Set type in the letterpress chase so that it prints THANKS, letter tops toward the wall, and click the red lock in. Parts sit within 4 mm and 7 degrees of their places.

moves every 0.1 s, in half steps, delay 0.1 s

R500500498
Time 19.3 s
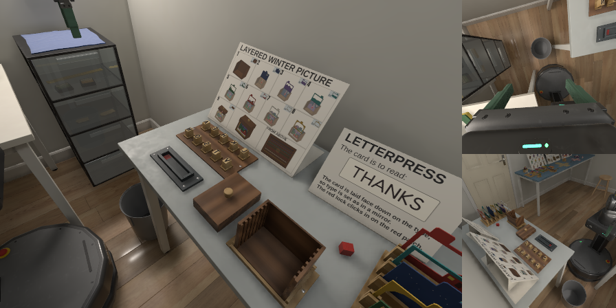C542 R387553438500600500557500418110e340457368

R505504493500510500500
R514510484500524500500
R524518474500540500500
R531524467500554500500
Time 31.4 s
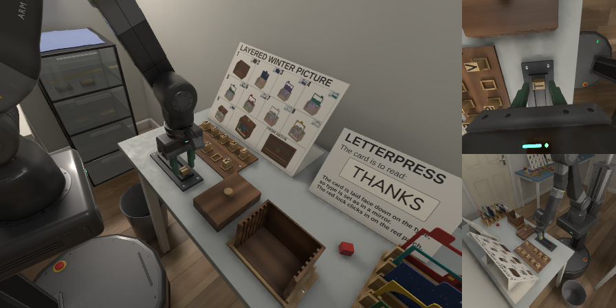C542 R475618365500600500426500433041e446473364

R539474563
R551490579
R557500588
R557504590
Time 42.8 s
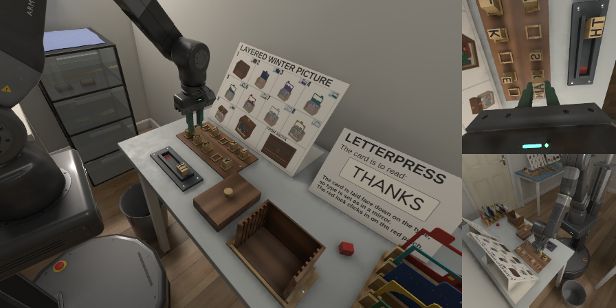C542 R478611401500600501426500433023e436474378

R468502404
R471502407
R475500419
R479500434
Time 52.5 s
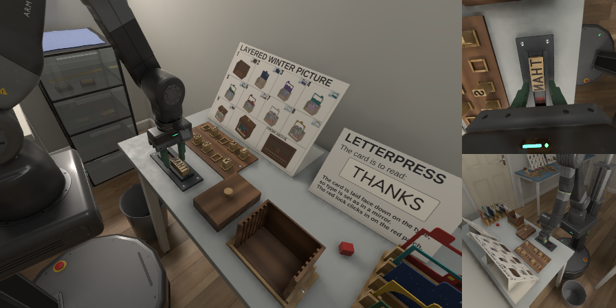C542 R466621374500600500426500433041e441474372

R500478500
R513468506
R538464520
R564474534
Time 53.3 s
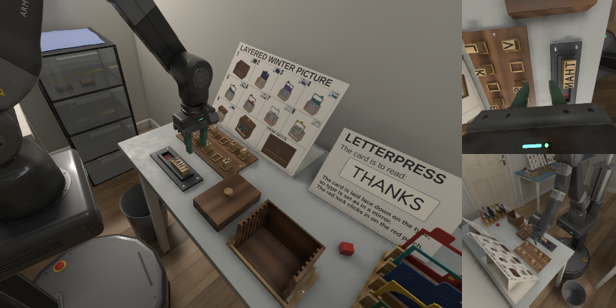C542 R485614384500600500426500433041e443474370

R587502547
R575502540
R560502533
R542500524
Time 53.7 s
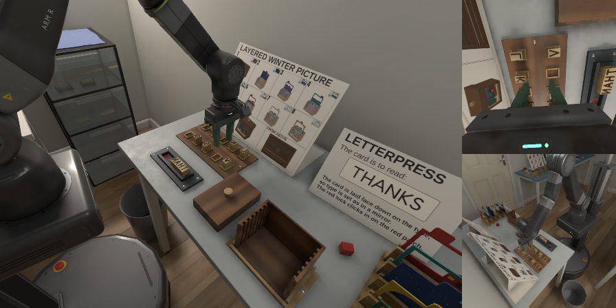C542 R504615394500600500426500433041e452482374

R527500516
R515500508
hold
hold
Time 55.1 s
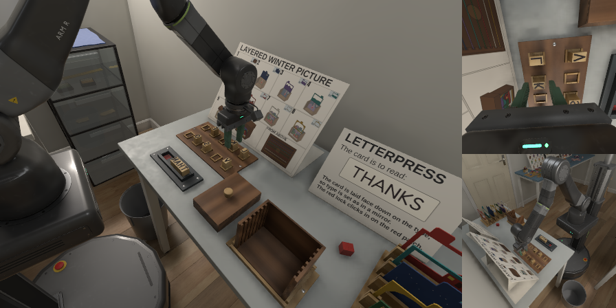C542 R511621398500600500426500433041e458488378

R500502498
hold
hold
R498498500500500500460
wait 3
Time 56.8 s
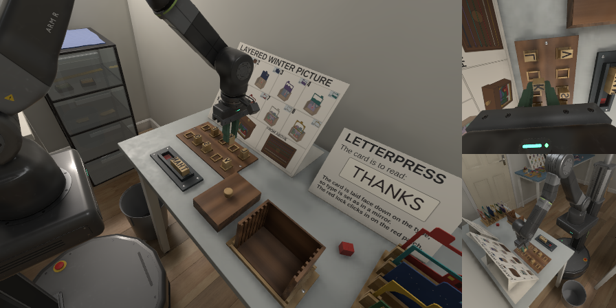C542 R503611394500600500426500433023e450480373

R400498457
R397502454
R399502454
R402502457
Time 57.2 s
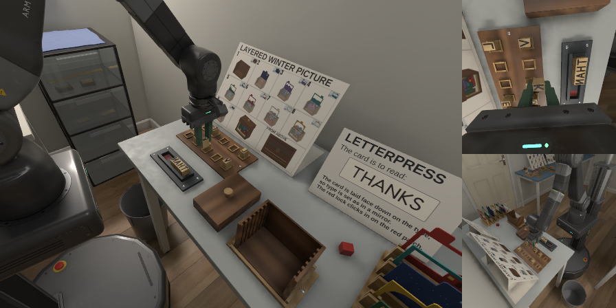C542 R484611386501600500426500433023e442473370

R413502461
R428502467
R448500476
R465500485
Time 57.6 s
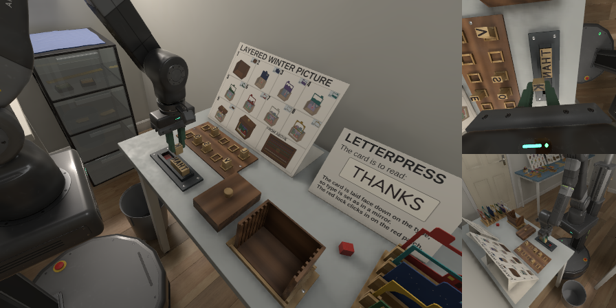C542 R467612378500600500426500433023e434468368

R480500491
hold
hold
hold
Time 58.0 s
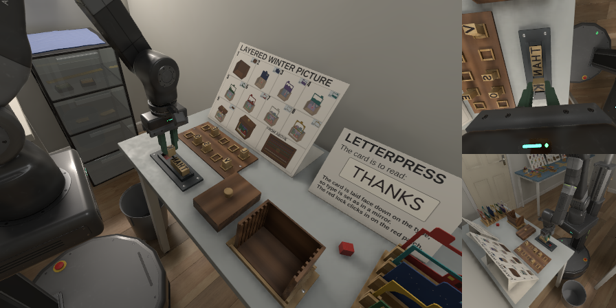C542 R463612377500600500426500433023e431467367

hold
hold
R500510500
R500520500
R500526500
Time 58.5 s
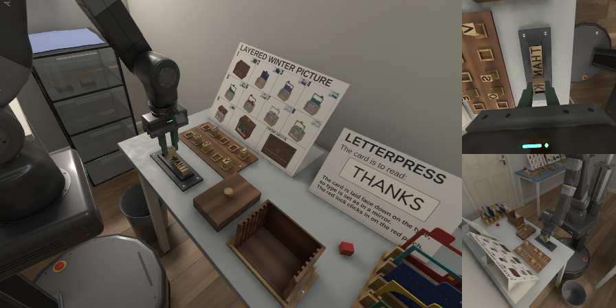C542 R464614377500600500426500433023e432468368

R498526498
R498524500
R500520498
R502514498
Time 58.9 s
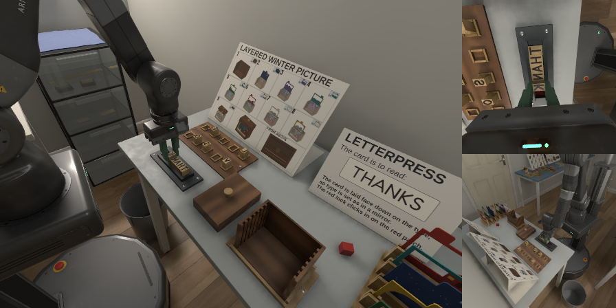C542 R463619377500600500426500433023e437472373

R503510495
hold
hold
hold
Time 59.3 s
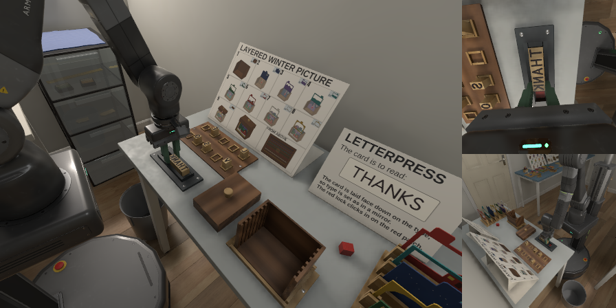C542 R464621377500600500426500433023e439473374

R500502498500500500518
hold
hold
hold
R498500498
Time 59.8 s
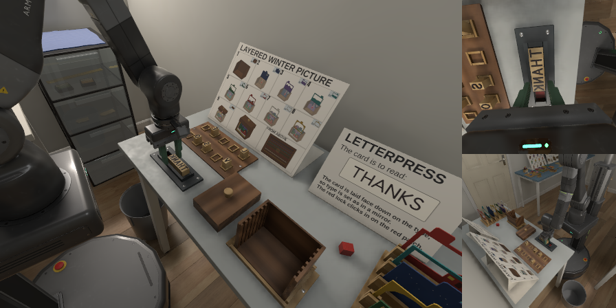C542 R464621377500600500426500433041e439474374

hold
R498490500
R500476500
R516466510
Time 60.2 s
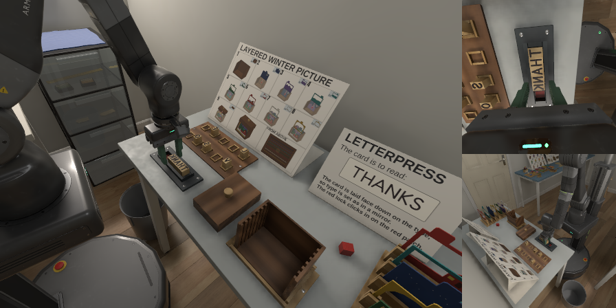C542 R464620377500600500426500433041e438473374

R541466530
R565478548
R578494558
R576504555
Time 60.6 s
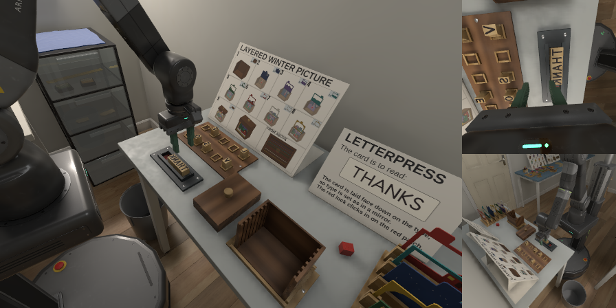C542 R474614384500600500426500433041e437471371

R562506545
R544502533
R530500522
R516500510
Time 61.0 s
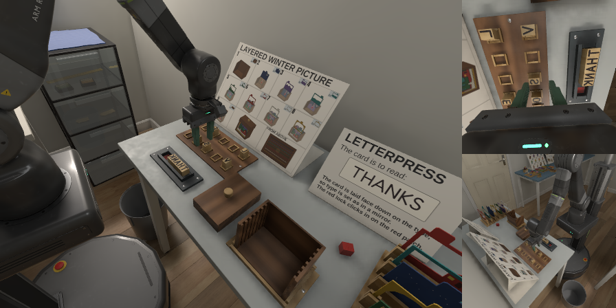C542 R487615394500600500426500433041e443476375

hold
hold
hold
hold
hold
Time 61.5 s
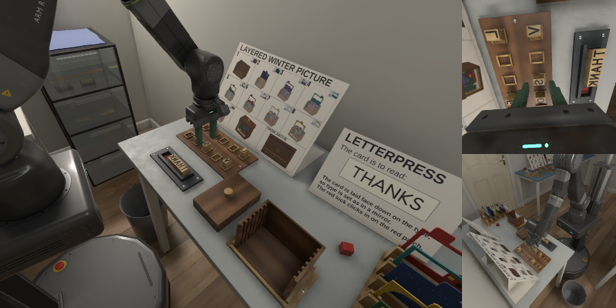C542 R488615394500600500426500433041e445477376

R498514500
R498526500
R500528500
R498520498
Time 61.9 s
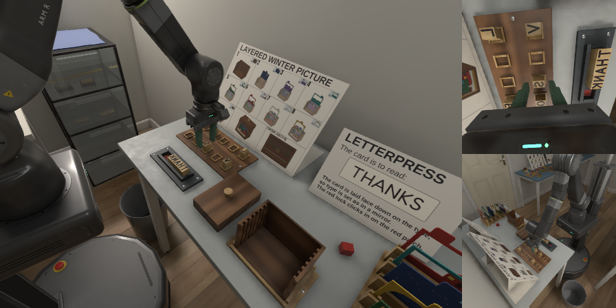C542 R488620395500600500426500433041e447480378

R498510498
R498504498
hold
hold
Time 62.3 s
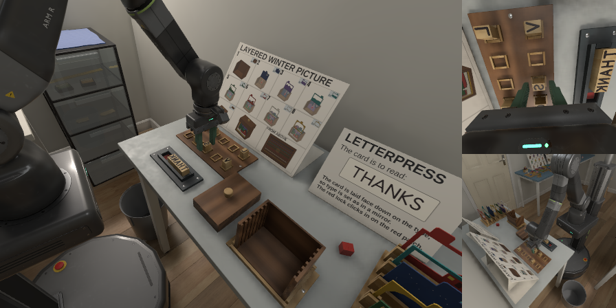C542 R488622394500600500426500433041e448481379

R500498498500500500460
hold
hold
hold
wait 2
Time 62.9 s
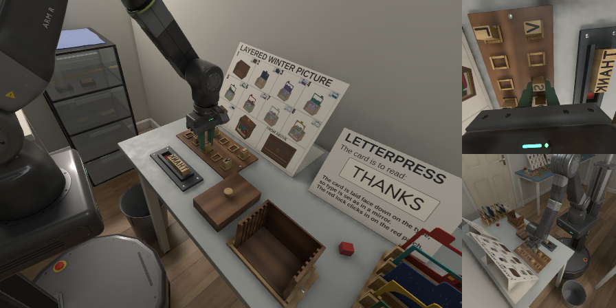C542 R488621394500600500426500433023e448481379

R498496500
R498486500
R498472498
R486456490
R469448483
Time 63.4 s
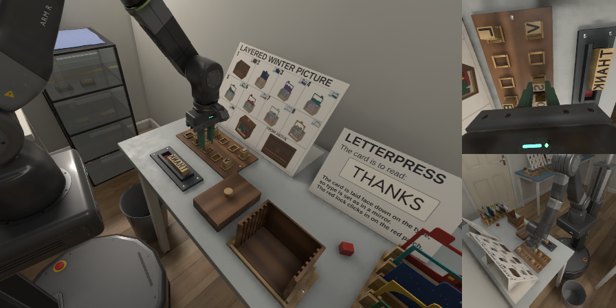C542 R488617394500600500426500433023e444477376

R443464471
R423488460
R418500459
R425502462
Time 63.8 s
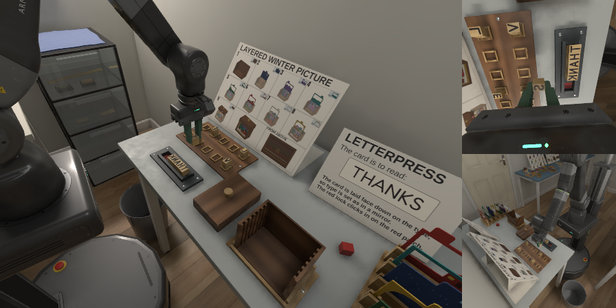C542 R477611389500600500426500433023e437471371

R438502467
R451502473
R467502481
R480500489
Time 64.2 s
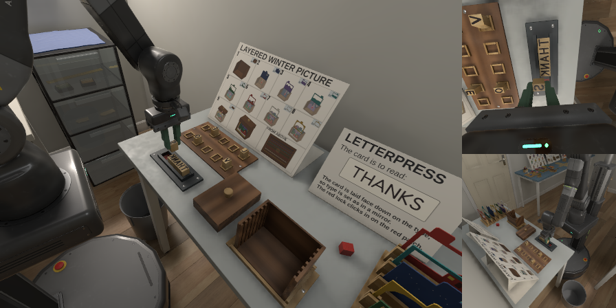C542 R463612382500600500426500433023e431468370

hold
R498498498
hold
R498500498
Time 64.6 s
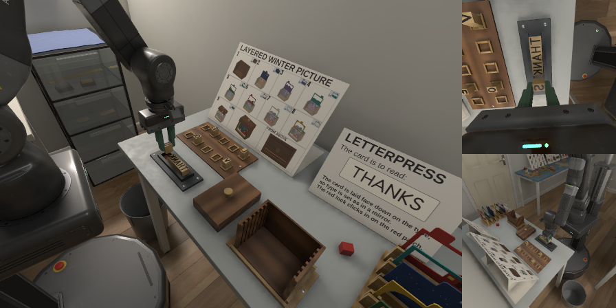C542 R461612380500600500426500433023e429467369

hold
hold
hold
R500510500
R500520498
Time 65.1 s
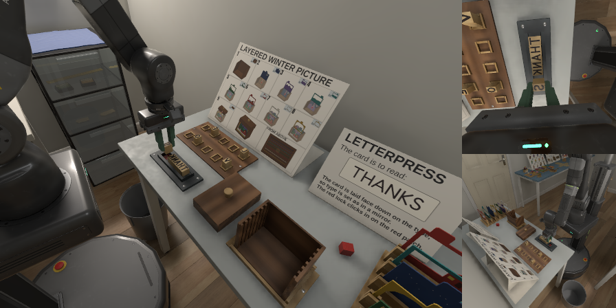C542 R460612380500600500426500433023e429467369

R500526498
R500526498
R500524500
R500520498
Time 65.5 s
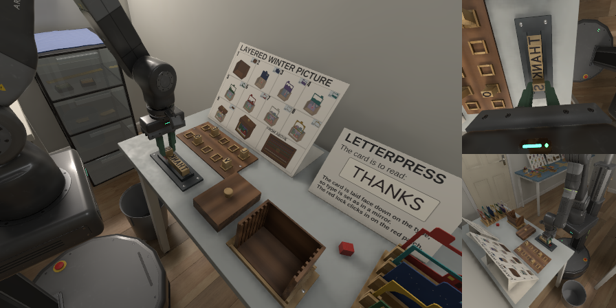C542 R461618380500600500426500433023e433471374

R501514496
R503510493
hold
hold
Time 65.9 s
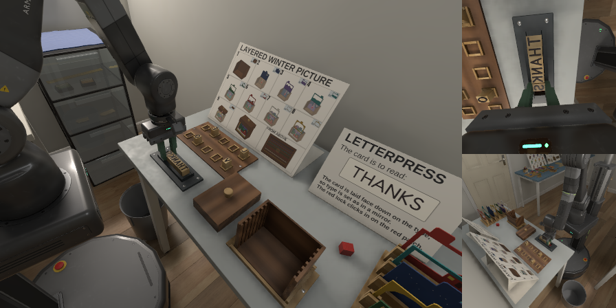C542 R461621380500600500426500433023e436473376

R500502498
hold
R500502498500500500518
hold
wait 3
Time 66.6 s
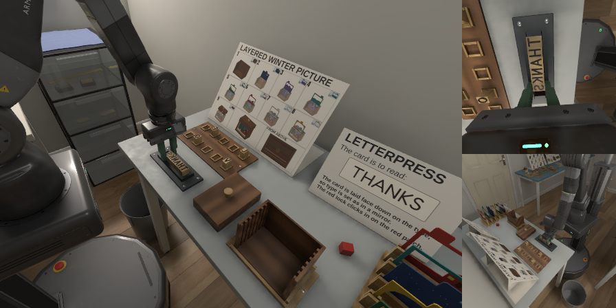C542 R461621380500600500426500433033e437473376

hold
R498496498
R498484498
R503468495
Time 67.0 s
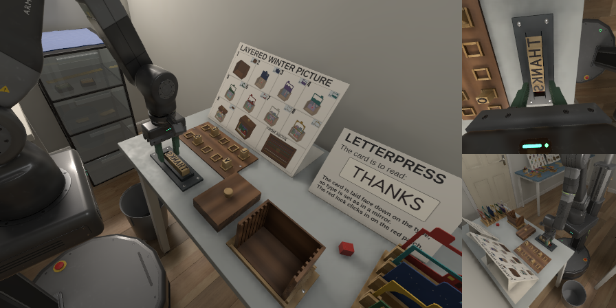C542 R461621379500600500426500433041e437473376

R525456478
R550450456
R573452436
R583458424
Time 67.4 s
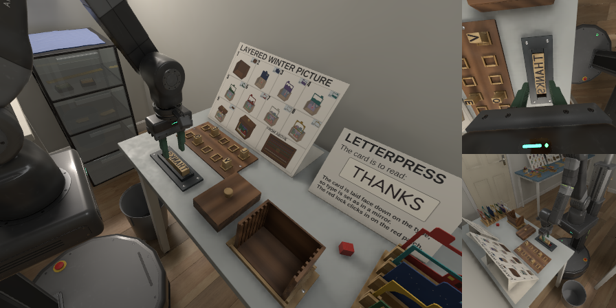C542 R469611373500600500426500433041e434468366

R590462421
R595464424500500498500
R598464427
R600466431
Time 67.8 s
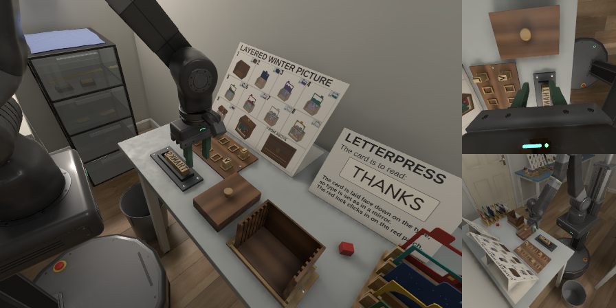C542 R489603356500600501426501433041e439466352

R605468436
R608468440
R608472444
R611476446
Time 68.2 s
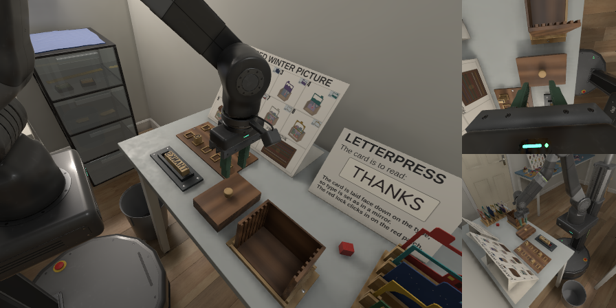C542 R515595341500600501426500433041e450470343

R611480448
R611486448
R611492446
R610498444
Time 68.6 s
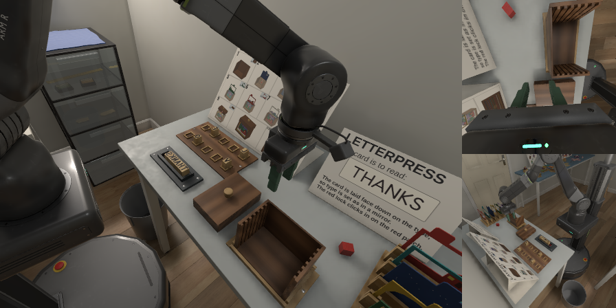C542 R540592329500600500426500433041e465480337

R610502442
R608506444
R599508449
R588510455
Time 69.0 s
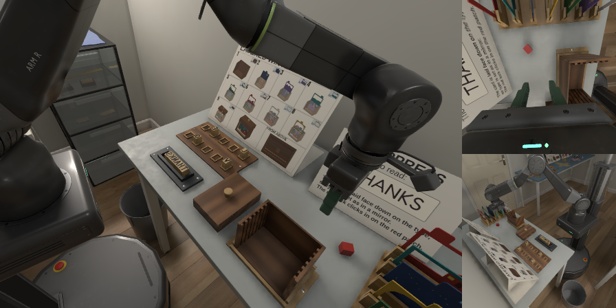C542 R561594318500600500426500433041e477491333

R571510462
R552514471
R532514483
R513514492
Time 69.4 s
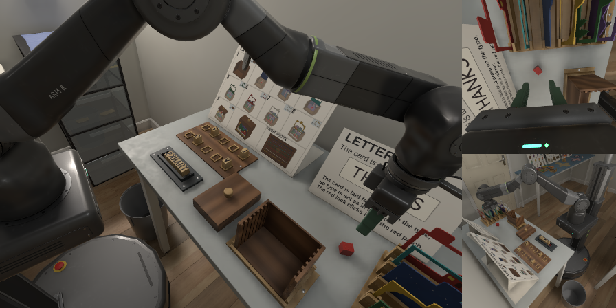C542 R576597310500600500426500433041e489509328

R502506500
hold
R498498500
R498498500
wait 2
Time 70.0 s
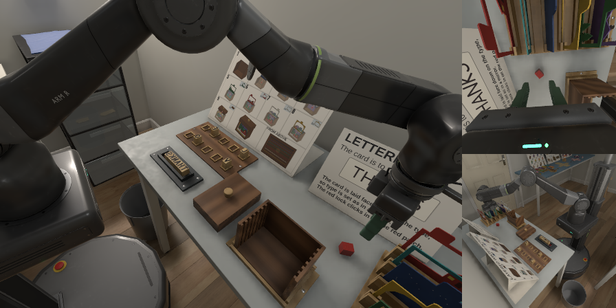C542 R577598310500600500426500433041e490510328

hold
hold
R496496503
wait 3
R495510505498508498500
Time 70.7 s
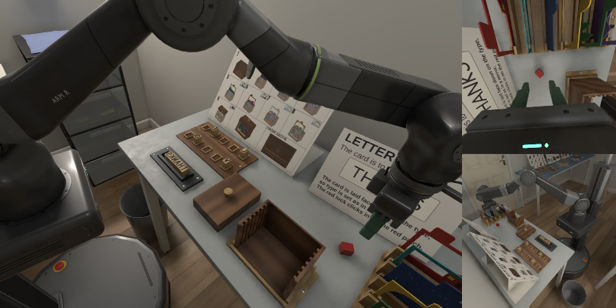C542 R576598310500600500426500433041e490510328

R491524509495520497500
R492532511491542493500
R493536507484562490500
R495538507482570491500
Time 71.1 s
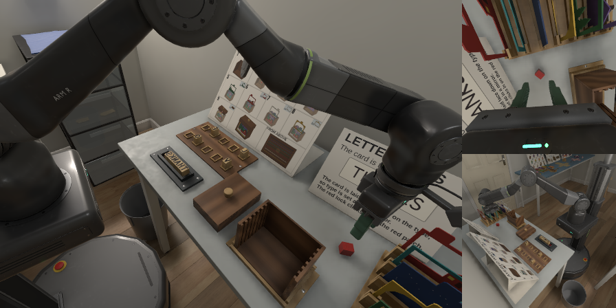C542 R575604312503600495412500452041e490509330

R497540505481572495500
R498540498479572497500
R497538496482568499500
R497530496488548498500
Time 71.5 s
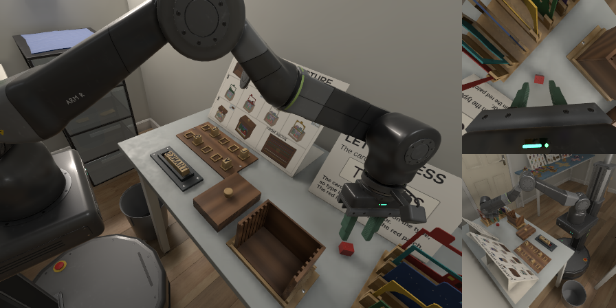C542 R575613312499598479400500504041e492515335

R496522499492526499500
R496510501496510501500
hold
hold
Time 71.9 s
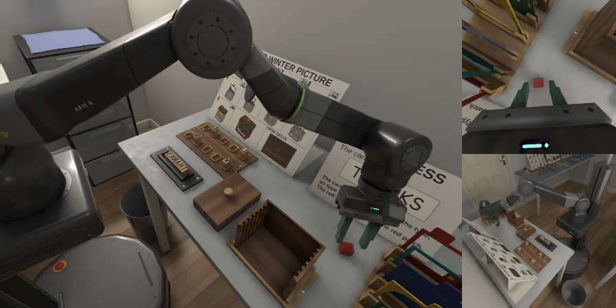C542 R575617312494597475402500522041e495521337

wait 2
R498510500
R498522500500498500500
R498524498
R498516498
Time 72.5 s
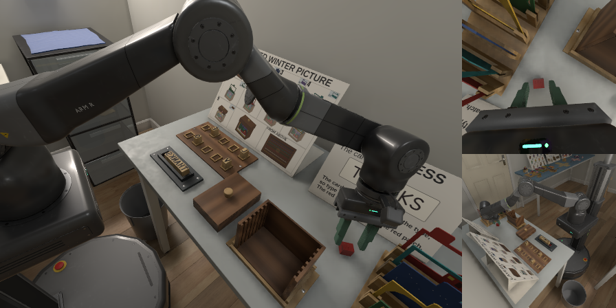C542 R575620312495597475402500521041e496523337

R498508500
hold
hold
hold
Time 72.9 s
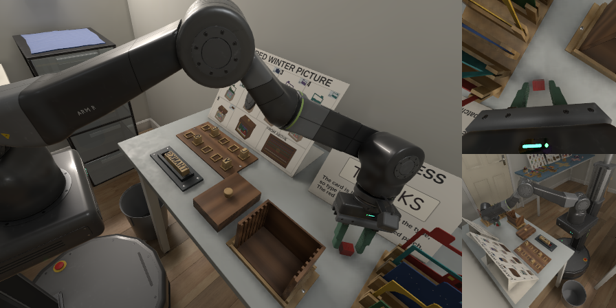C542 R575623312495597475402500521041e496524337

R498496500500500498460
hold
R496498501500500500500
hold
R498498500
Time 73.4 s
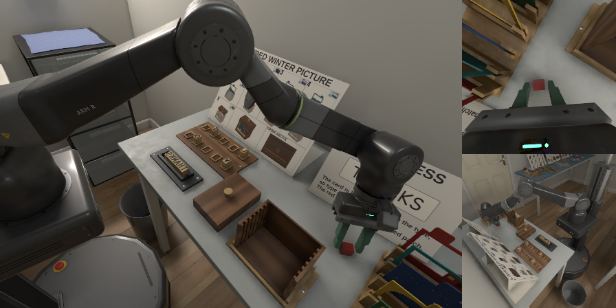C542 R575623312495597474402500521026e496524337

hold
R498490500
R498474500
R482462511
